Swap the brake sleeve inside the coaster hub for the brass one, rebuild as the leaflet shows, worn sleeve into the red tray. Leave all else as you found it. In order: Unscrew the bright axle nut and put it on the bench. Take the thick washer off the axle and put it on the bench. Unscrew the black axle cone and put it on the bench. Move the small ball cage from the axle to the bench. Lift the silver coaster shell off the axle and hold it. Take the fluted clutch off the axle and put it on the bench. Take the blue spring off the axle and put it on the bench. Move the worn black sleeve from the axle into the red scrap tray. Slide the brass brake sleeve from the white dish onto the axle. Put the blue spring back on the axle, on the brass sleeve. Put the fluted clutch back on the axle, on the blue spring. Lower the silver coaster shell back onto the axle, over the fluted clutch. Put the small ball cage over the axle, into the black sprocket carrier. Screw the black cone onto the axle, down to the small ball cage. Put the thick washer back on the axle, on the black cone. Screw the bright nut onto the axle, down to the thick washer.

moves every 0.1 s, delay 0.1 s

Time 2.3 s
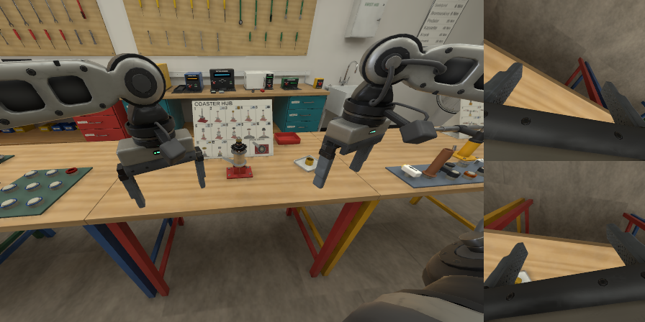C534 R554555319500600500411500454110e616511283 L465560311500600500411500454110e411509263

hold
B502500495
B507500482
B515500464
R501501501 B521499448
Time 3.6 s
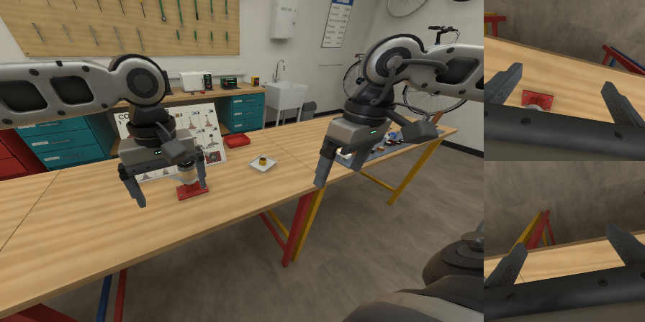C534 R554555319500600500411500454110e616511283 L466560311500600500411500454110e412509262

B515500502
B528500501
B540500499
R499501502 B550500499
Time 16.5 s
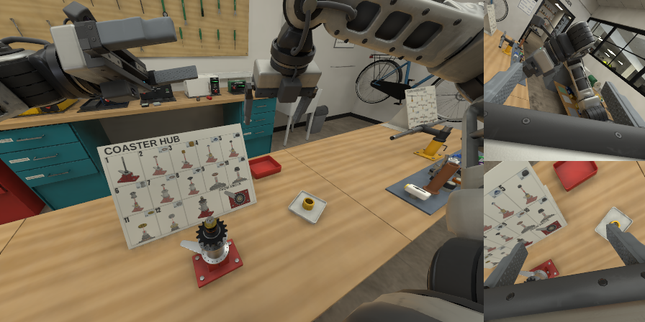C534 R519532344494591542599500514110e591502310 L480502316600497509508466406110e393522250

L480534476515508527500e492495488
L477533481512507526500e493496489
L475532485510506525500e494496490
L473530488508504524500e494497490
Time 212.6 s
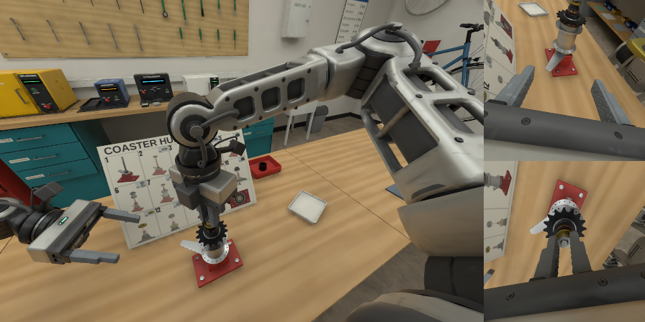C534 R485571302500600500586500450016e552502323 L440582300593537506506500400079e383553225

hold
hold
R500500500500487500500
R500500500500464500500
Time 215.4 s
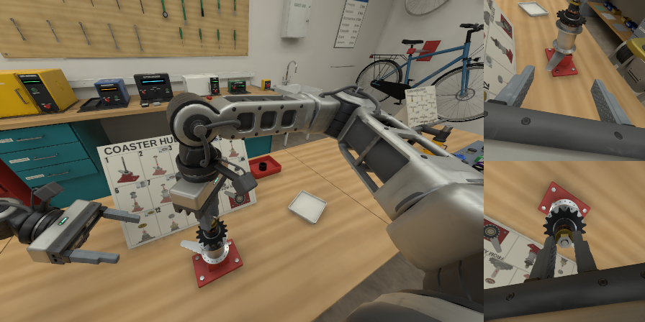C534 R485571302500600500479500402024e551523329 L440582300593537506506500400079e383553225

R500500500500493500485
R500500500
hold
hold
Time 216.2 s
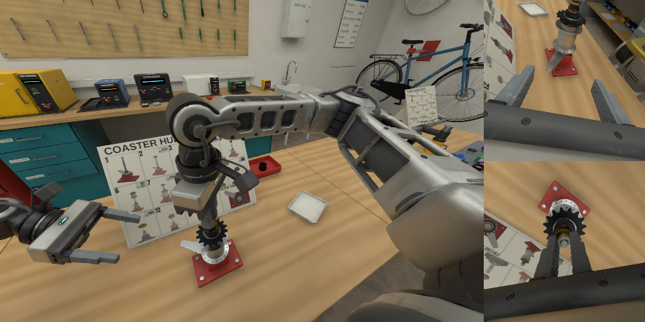C534 R485571302500600500456500410017e551522329 L440582300593537506506500400079e383553225

R500500501500560500500
R500500501500560500500
R500500501500560500500e503491499
R500500501500560500500
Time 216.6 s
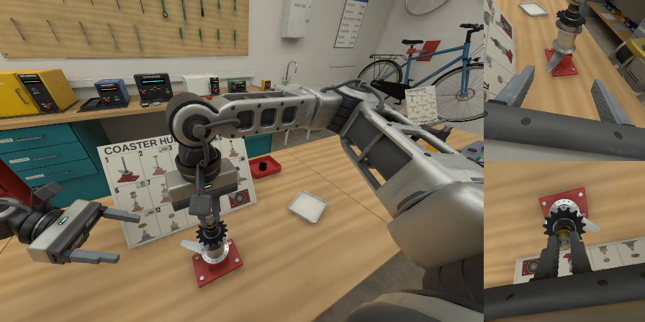C534 R485571302500600500406500466017e552520329 L440582300593537506506500400079e383553225

R500500501500561500500
R500500501500561500500
R500500501500560500500e501491498
R500500501500560500500
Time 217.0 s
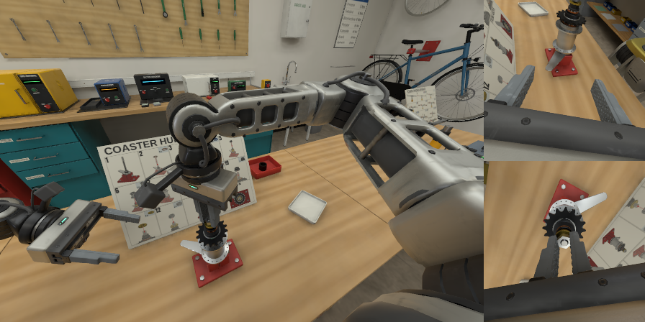C534 R485571302500600500420500560017e552516328 L440582300593537506506500400079e383553225

R500500501500560500500
R500500501500560500500
R500500500500560500500e500489497
R500500500500561500500
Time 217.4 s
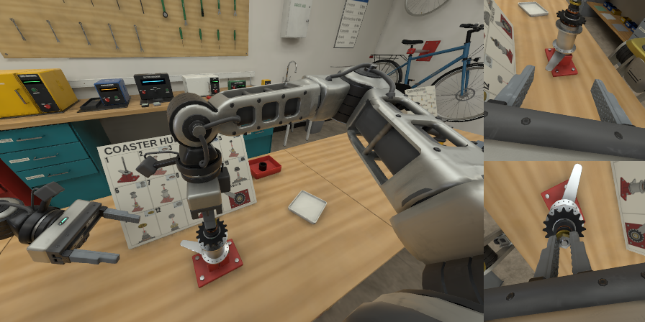C534 R485571302500600500484500599017e552514328 L440582300593537506506500400079e383553225

R500500500500560500500
R500500500500560500500
R500500500500560500500e500488496
R500500500500560500500
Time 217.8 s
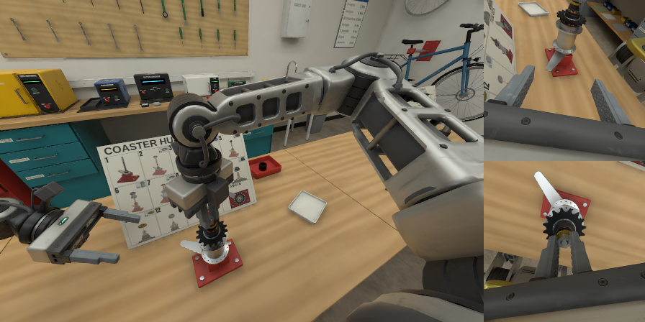C534 R485572302500600500566500575016e552510326 L440582300593537506506500400079e383553225

R500500500500560500500
R500500500500560500500
R500500500499561500500
R500500500499561500500e499487495
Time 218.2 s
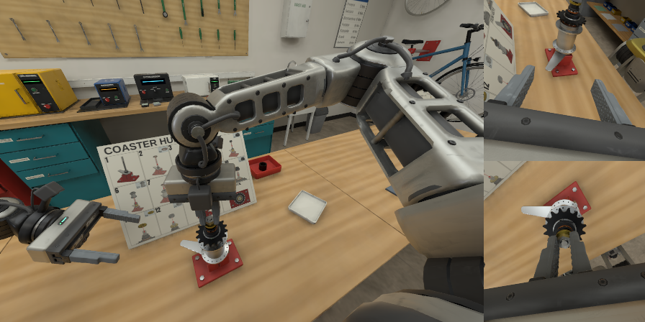C534 R485571302500600500599500485017e552504325 L440582300593537506506500400079e383553225

R500500500500547500500
R500500500500523500500
hold
R500500500500501500500
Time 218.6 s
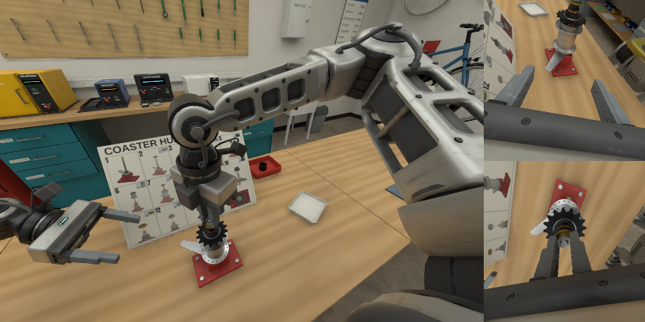C534 R485572302500600500584500446017e552502323 L440582300593537506506500400079e383553225

hold
hold
R500500500500500500510
R500500500500500500508
hold
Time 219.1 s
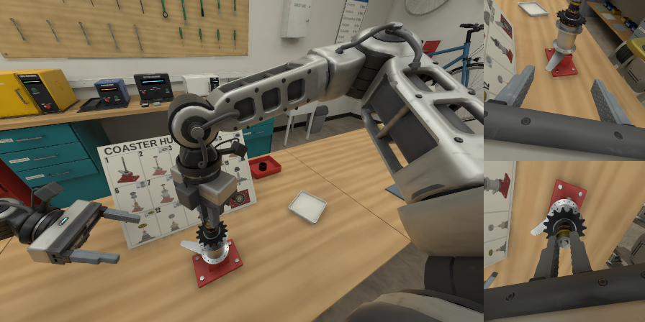C534 R485572302500600500584500445027e552502323 L440582300593537506506500400079e383553225

hold
R500500500500486500500
R500500500500463500500
R500500500500447500500
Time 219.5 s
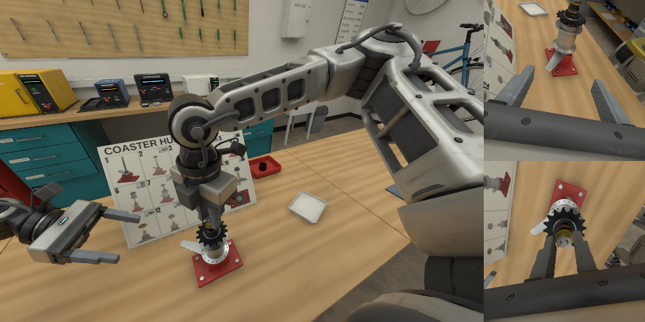C534 R485572302500600500587500452024e552502324 L440582300593537506506500400079e383553225

R500500500500442500500
R500500500500441500500
R500500500500440500500e500507502
R500500501501440500500
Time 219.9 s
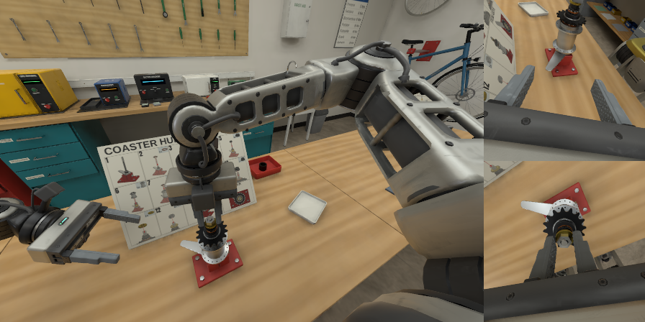C534 R485572302500600500595500530025e552507326 L440582300593537506506500400079e383553225

R500500500501440500500
R500500500500440500500
R500500500500441500500
R500500500500441500500e500507502
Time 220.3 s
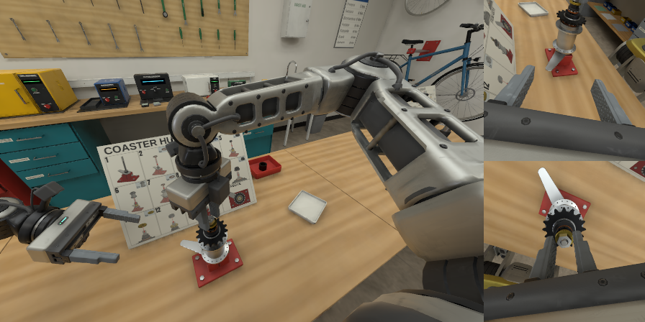C534 R485571302500600500528500596025e552512327 L440582300593537506506500400079e383553225

R500500500500440500500
R500500500500440500500
R500500500500440500500
R500501500500441500500e498506501
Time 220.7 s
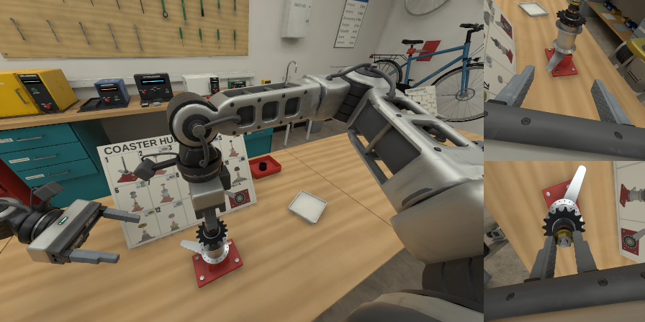C534 R485571302500600500454500589025e552514328 L440582300593537506506500400079e383553225

R500501500500441500500
R500500500500440500500
R500500500500440500500
R500500500500440500500
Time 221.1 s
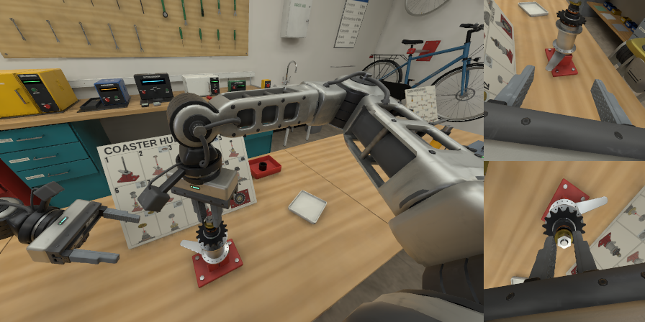C534 R485571302500600500402500521025e552518328 L440582300593537506506500400079e383553225

R500500500500440500500e500504501
R500500500501441500500
R500500500501441500500
R500500500500440500500
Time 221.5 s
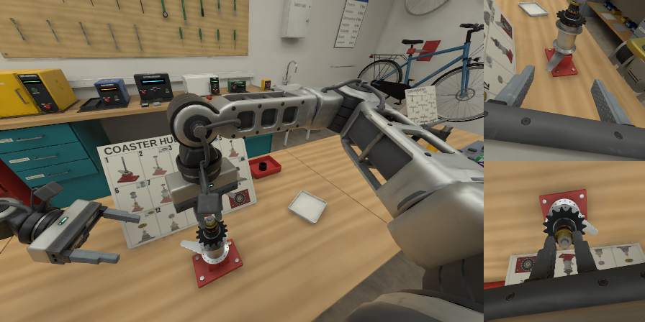C534 R485572302500600500421500439025e552520329 L440582300593537506506500400079e383553225

R500500500500440499500
R500500500500453500500
R500500500500477500500
R500500500500494500485
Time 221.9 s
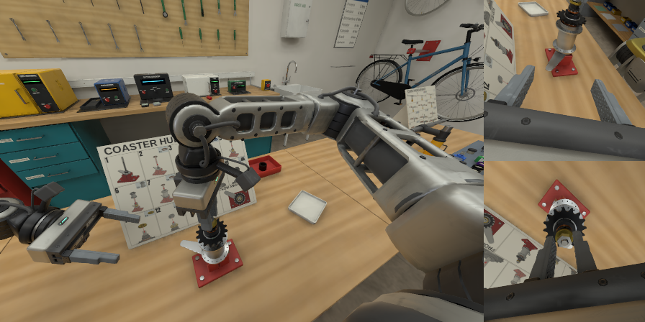C534 R485572302500600500489500401024e551524329 L440582300593537506506500400079e383553225

R500500500
hold
hold
R500500500500513500500e500494499
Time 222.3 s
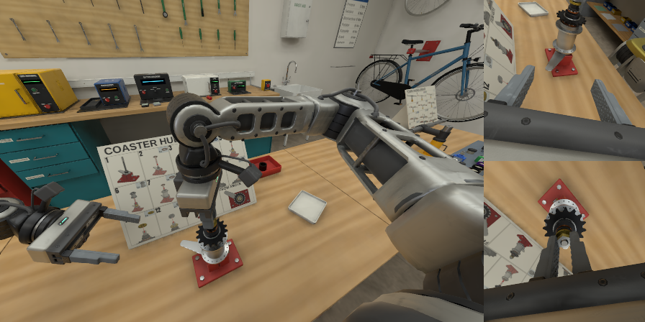C534 R485572302500600500495500400017e551524329 L440582300593537506506500400079e383553225

R500500500500536500500
R500500500500553500500
R500500500500559500500
R500500500500560500500
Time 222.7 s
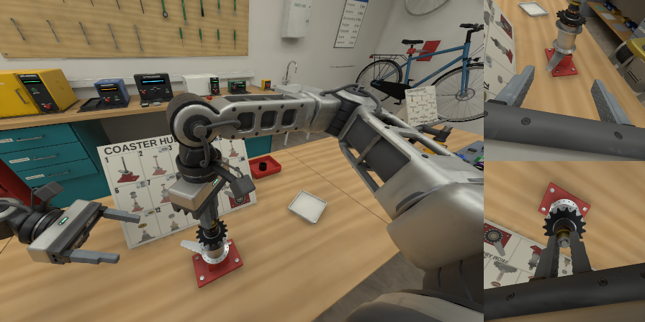C534 R485571302500600500443500418017e552522329 L440582300593537506506500400079e383553225

R500500501500560500500e502492499
R500500501500560500500
R500500501500560500500
R500500501500560500500e500491498
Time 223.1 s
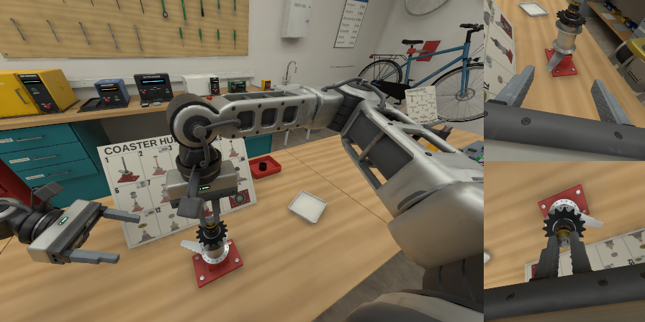C534 R485572302500600500400500491017e552519329 L440582300593537506506500400079e383553225

R500500501500559500500
R500500501500559500500
R500500501500560500500
R500500500500560500500e501490498
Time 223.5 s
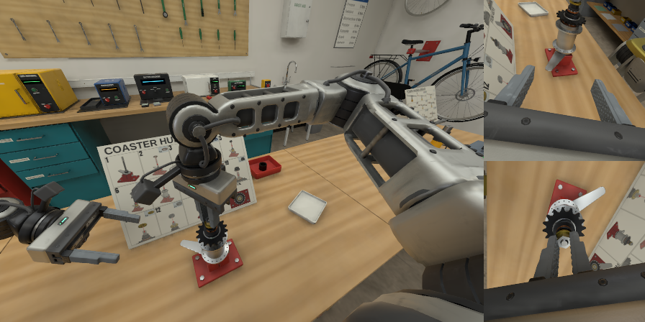C534 R485572302500600500429500570017e552516328 L440582300593537506506500400079e383553225

R500500500500560500500
R500500500500560500500
R500500500500560500500
R500500500500559500500e501490497
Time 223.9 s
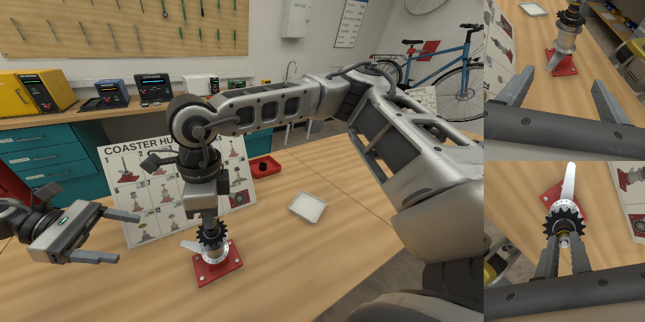C534 R485572302500600500498500600017e552513327 L440582300593537506506500400079e383553225

R500500500500559500500
R500500500500560500500
R500500500500560500500
R500500500500560500500e500488496
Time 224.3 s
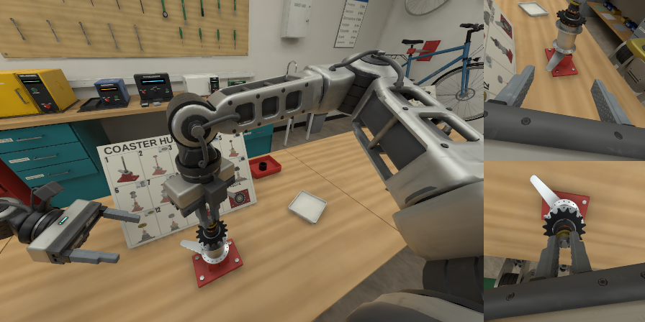C534 R485571302500600500582500558017e552508326 L440582300593537506506500400079e383553225

R500500500500560500500
R500500500500559500500
R500500500500559500500
R500500500500547500500
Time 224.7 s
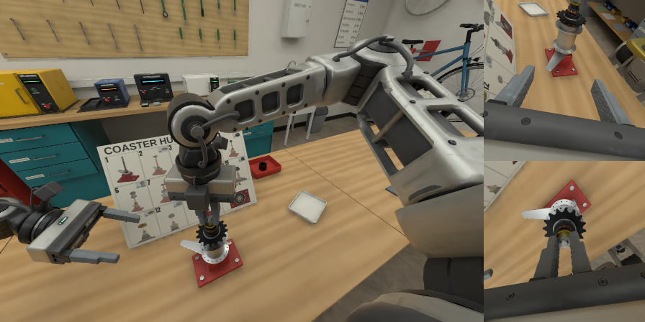C534 R485571302500600500597500475017e552503324 L440582300593537506506500400079e383553225

R500500500500524500500
hold
hold
R500500500500500500510
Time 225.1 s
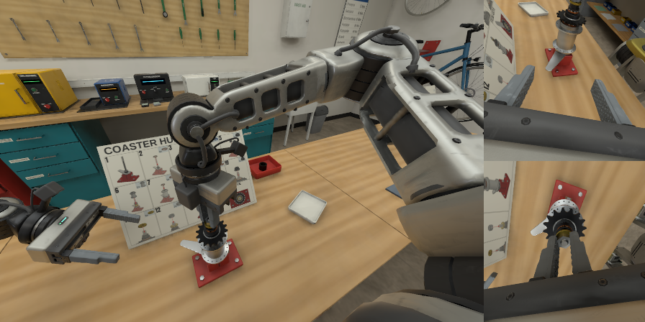C534 R485571302500600500584500445017e552503324 L440582300593537506506500400079e383553225

R500500500500500500508
hold
hold
R500500500500496500500e500498499
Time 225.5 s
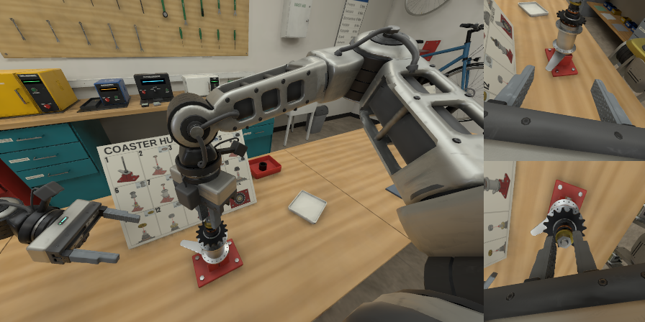C534 R485571302500600500584500445025e552503324 L440582300593537506506500400079e383553225

R500500500500475500500e500502501
R500500500500454500500
R500500500500443500500
R500500500500441500500
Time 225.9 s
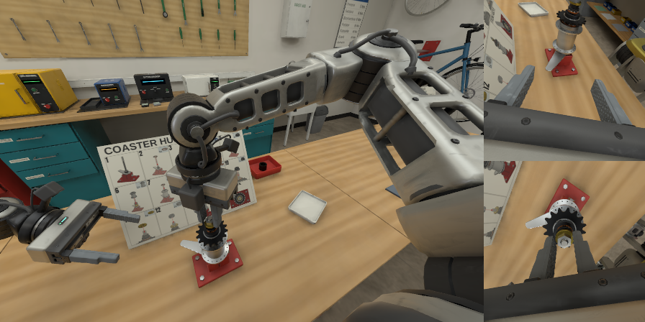C534 R485572302500600500599500487025e552505325 L440582300593537506506500400079e383553225

R500500500500440500500e501508503
R500500501500440500500
R500500501500440500500
R500500500500440500500
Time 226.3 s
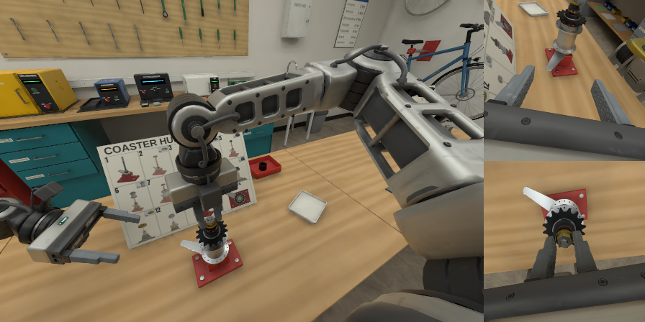C534 R485572302500600500580500559025e552508326 L440582300593537506506500400079e383553225

R500500500500441500500
R500500500500441500500e500507502
R500500500500440500500
R500501500500440500500
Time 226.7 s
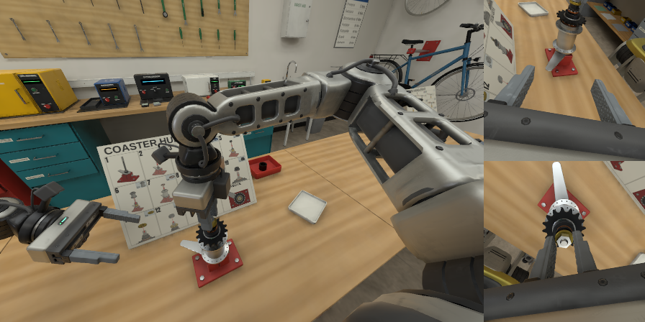C534 R485571302500600500506500600025e552512327 L440582300593537506506500400079e383553225

R500501500500440500500
R500500500500441500500e499505501
R500500500500441500500
R500500500500440500500
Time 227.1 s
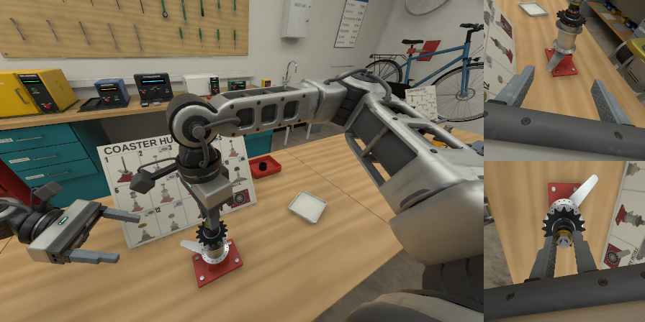C534 R485572302500600500428500569025e552516328 L440582300593537506506500400079e383553225

R500500500500440500500
R500500500500440500500
R500500500500440500500e500505501
R500500500500441500500
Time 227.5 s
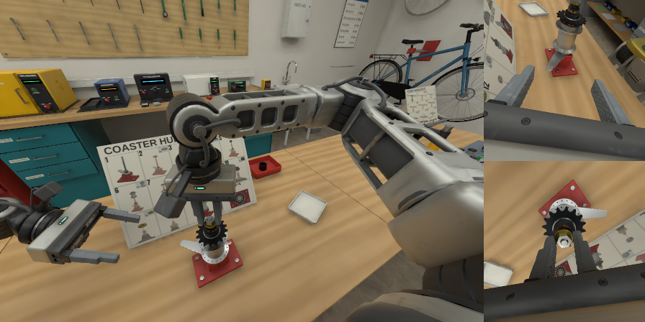C534 R485571302500600500401500489025e552520329 L440582300593537506506500400079e383553225

R500500500500441500500
R500500500500440500500
R500500500500440500500e500505501
R500500500500444500500
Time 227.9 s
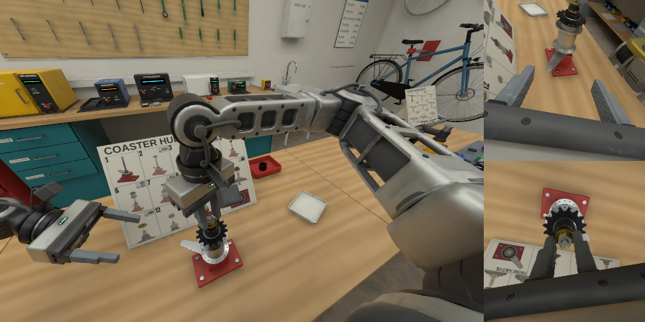C534 R485572302500600500445500417025e552522329 L440582300593537506506500400079e383553225

R500500500501465500500
R500501500501487500476
hold
hold
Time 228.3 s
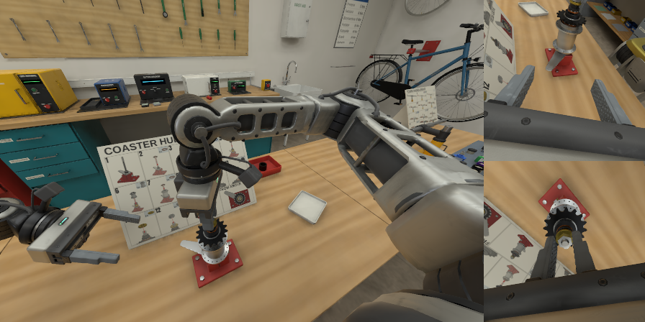C534 R485572302500600500495500400016e551524329 L440582300593537506506500400079e383553225

hold
R500500500500504500500
R500500500500523500500
R500500500500544500500
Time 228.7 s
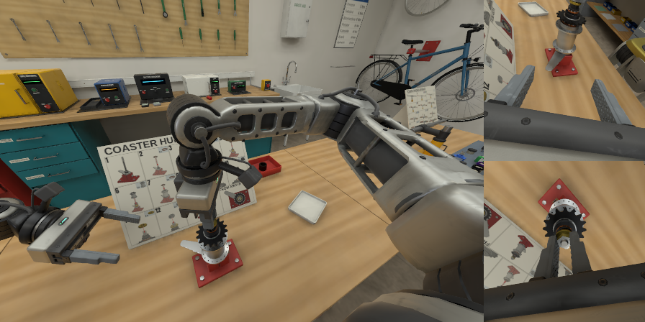C534 R485572302500600500481500402016e551524329 L440582300593537506506500400079e383553225

R500500500500554500500e501492499
R500500500499556500500
R500500500499557500500
R500500501500557500500
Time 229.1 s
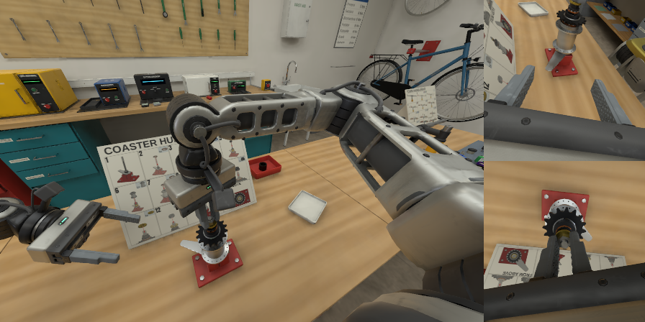C534 R485572302500600500416500446016e552521329 L440582300593537506506500400079e383553225

R500500501500556500500e502492499
R500500501500556500500
R500500501500557500500
R500500501500557500500
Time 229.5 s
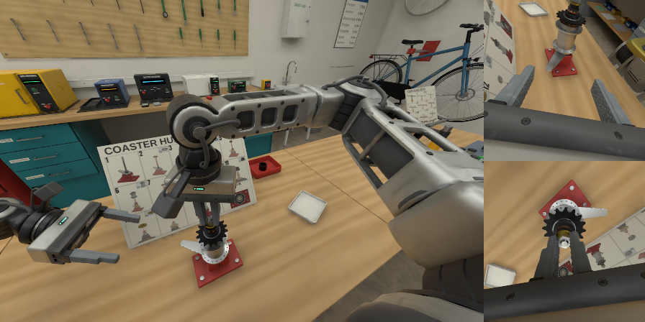C534 R485572302500600500403500525016e552518329 L440582300593537506506500400079e383553225

R500500500500557500500e501491498
R500500500500557500500
R500500500500557500500
R500500500500556500500
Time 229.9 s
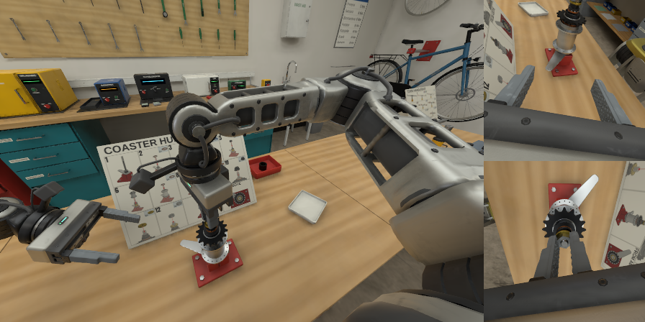C534 R485572302500600500444500583016e552515328 L440582300593537506506500400079e383553225

R500500500500556500500e501490498
R500500500500557500500
R500500500500557500500
R500500500500557500500
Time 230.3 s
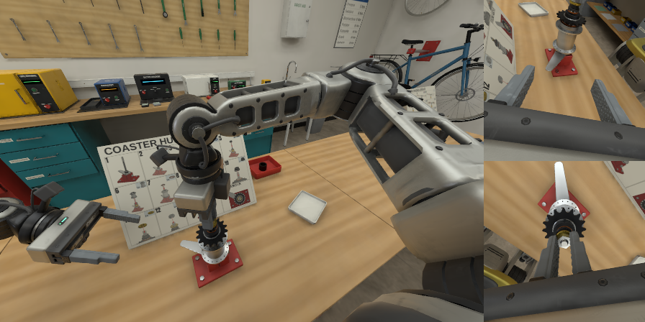C534 R485572302500600500523500597016e552512327 L440582300593537506506500400079e383553225

R500500500500557500500
R500500500500555500500e500489496
R500500500500545500500
R500500500500535500500
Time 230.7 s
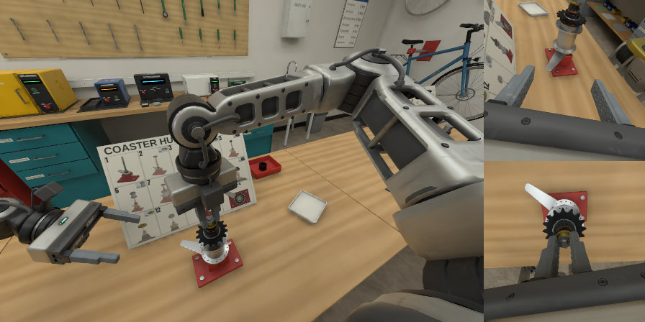C534 R485572302500600500586500551016e552508326 L440582300593537506506500400079e383553225

R500500500500529500500
R500500500500528500500
R500500500500529500500
R500500500500527500500
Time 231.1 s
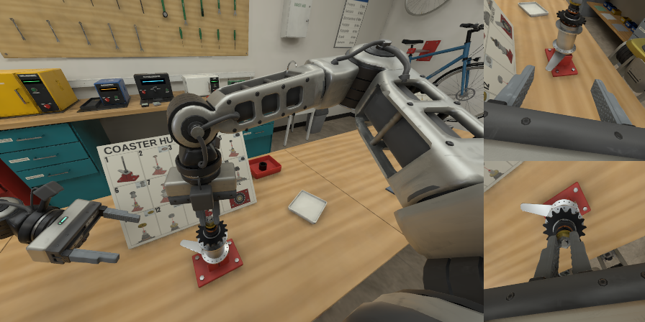C534 R485572302500600500600500504016e552506325 L440582300593537506506500400079e383553225

R500500500500517500500
hold
R500500500500502500500
hold
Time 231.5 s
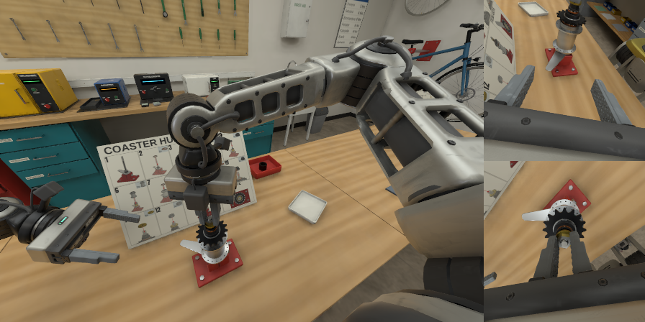C534 R485572302500600500599500490017e552505325 L440582300593537506506500400079e383553225

R500500500500501500511
hold
R500498500500501500532
R500490500
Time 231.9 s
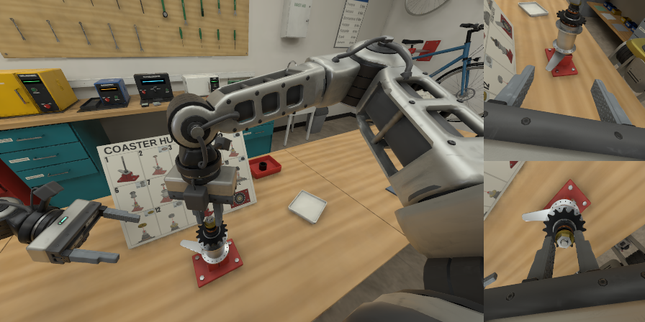C534 R485572302500600500599500489042e552505325 L440582300593537506506500400079e383553225

R501480501
R504472503
R510468506
R521473512e527492494
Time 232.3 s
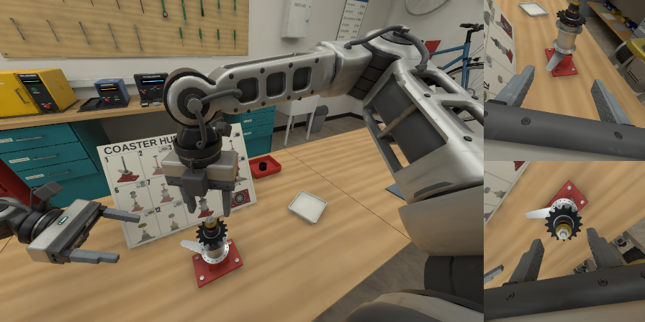C534 R486562303500600500599500489060e554502324 L440582300593537506506500400079e383553225

R532482519e538499494
R540490524e545508493
R543495526e546513491
R542497526
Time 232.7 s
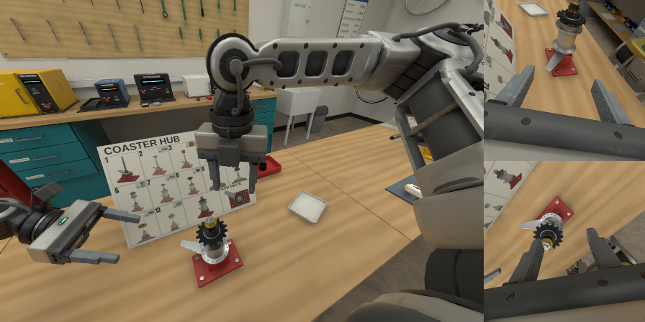C534 R502555313500600500599500489060e574504320 L440582299593537506506500400079e383553225

R540497524
R532498519
R522499513
R511499507
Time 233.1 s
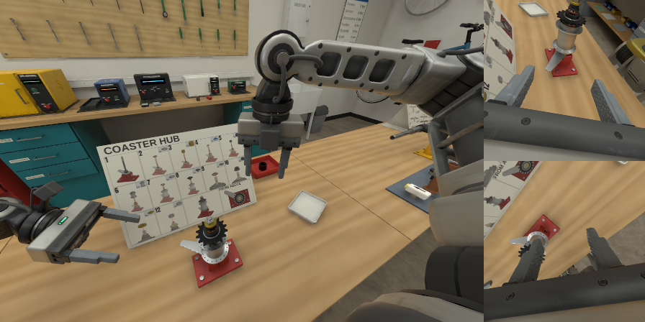C534 R515554321500600500599500489060e585508316 L440582300593537506506500400079e383553225

hold
hold
R500500500
hold
